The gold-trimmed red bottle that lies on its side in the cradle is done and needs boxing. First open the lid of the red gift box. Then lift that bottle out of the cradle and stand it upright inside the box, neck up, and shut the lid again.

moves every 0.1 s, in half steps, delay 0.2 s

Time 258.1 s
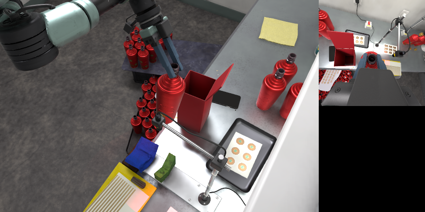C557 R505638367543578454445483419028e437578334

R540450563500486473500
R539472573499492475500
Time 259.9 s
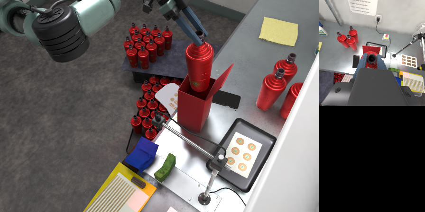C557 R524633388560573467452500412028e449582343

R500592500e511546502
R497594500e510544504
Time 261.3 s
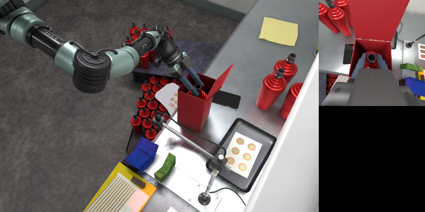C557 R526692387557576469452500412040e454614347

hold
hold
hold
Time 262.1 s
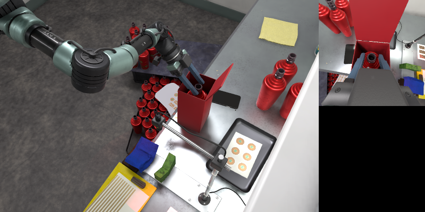C557 R525687387557576469452500412042e453612346

R541418478509500519500
R546416477512500522500
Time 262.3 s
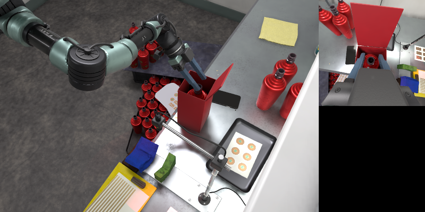C557 R527679386556577470452500412042e453606345

R543416477511500521500
R540424480509500517500e509464517
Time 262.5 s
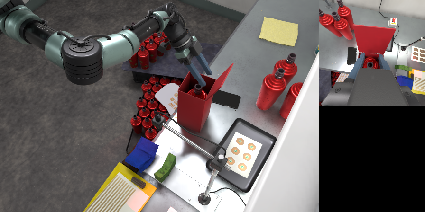C557 R531670384550582473452500412042e453601344

R540440480508500512500e512470522
R543466477
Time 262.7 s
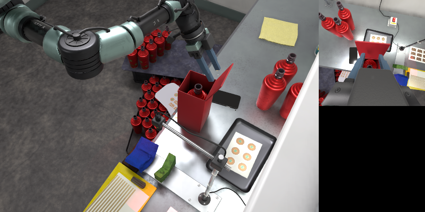C557 R536661381543587477452500412042e454597345

R544494475500500503500
R541518478
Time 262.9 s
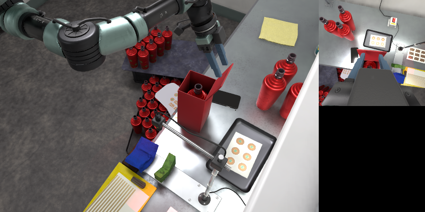C557 R540654379538590480452500412042e455593348

R533536481
R521548489
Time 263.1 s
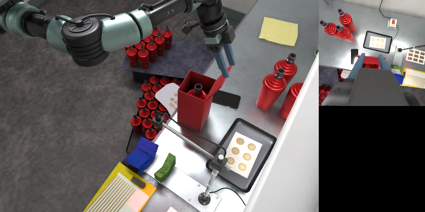C557 R545653377537591480452500412042e457594350

R506546497
R489526506
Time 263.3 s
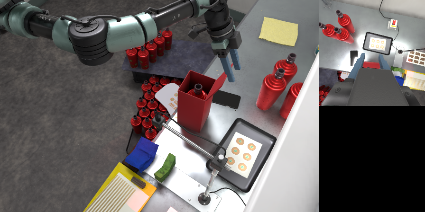C557 R549657375537591480452500412042e459597353

R472502513
R456486522e486482477
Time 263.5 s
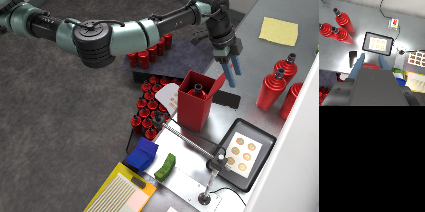C557 R550662374537591480452500412042e459600353

R443484530e482478473
R434490537e480480474
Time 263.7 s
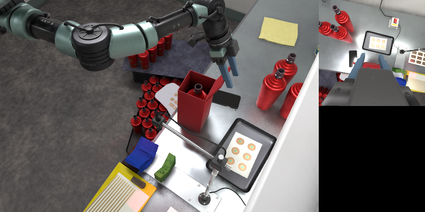C557 R547662375537591480452500412042e458600351

R428500540
R427516539
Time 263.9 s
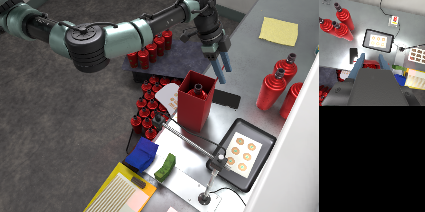C557 R541660379538590480452500412042e456597348

R431532537
R438550533
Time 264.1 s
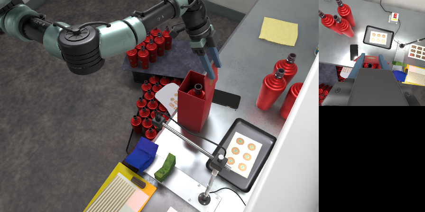C557 R533660383538590480452500412042e454596346

R447560528
R461568522e503528500
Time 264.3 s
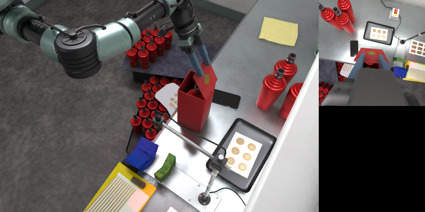C557 R525663387538590480452500412042e452597344

R472566515
R485554508
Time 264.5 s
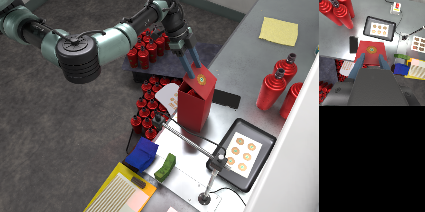C557 R519670390538590480452500412042e452600343

R494536503
R500518500
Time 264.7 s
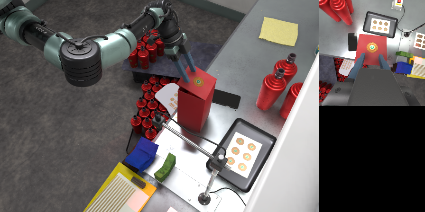C557 R516677392537590479452500412042e452603343

R500506500
hold
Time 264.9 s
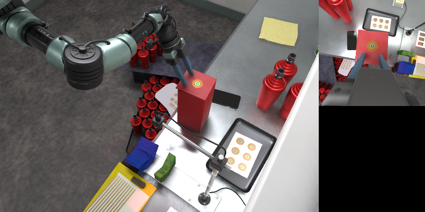C557 R516682392537591480452500412042e452606344

hold
R496488507500500500538
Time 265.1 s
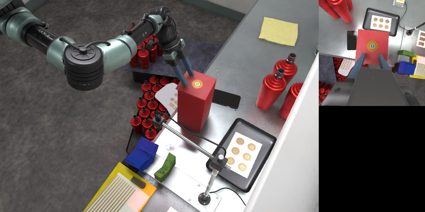C557 R516682392538590480452500412042e452606344

R491470516
R488452525e506470505
R484442529e509466508
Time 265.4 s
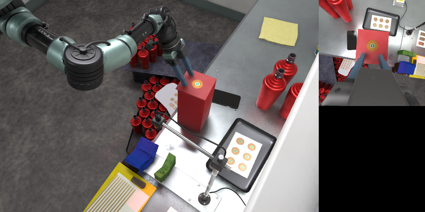C557 R515680394537590480452500412050e453605344

R483440531
R483446528
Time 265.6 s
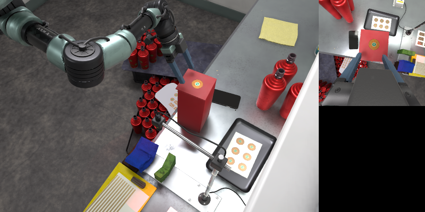C557 R514676395538590480452500412072e453603344

R488458522
R494468516e506480511
